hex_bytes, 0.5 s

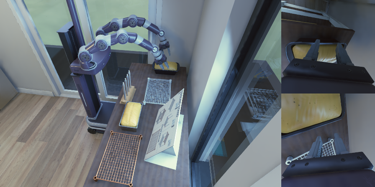R 204 866 1231, 51 86 1, 84 -49 -21, 37. L 238 862 1439, 29 94 -16, 94 -32 -13, 49. Base. Camera 1851, -2 69 72, 100 2 0

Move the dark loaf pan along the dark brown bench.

80A717AA88008008009A684877AA9A8008008007A9800800800
